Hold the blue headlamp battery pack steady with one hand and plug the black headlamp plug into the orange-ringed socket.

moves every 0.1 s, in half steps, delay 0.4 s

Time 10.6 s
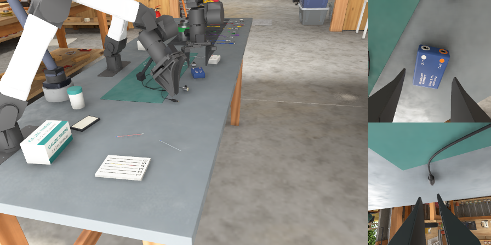C530 R490590465559572464555497584022 L511590522508598483599493508066

R500520498 L498508500500500500460
R494518499498498502500 L498506500502500500490
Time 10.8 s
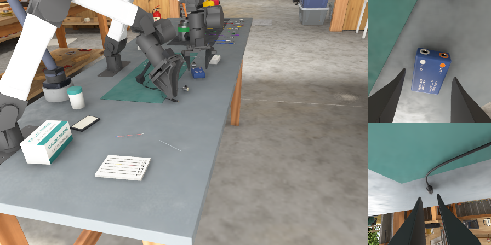C530 R489593467559572465557493582022 L511594522509598483599493508066

R491518498497500505500 L498508498502500502490
R489520498 L498508500500500502490
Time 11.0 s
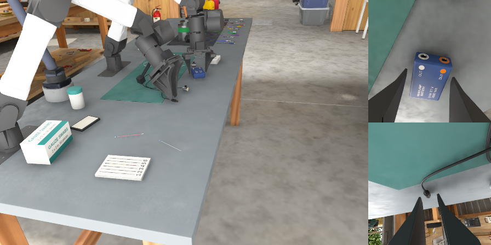C530 R489594468560572466557490581022 L511596521508598483599493508051

R493520495497500507500
hold
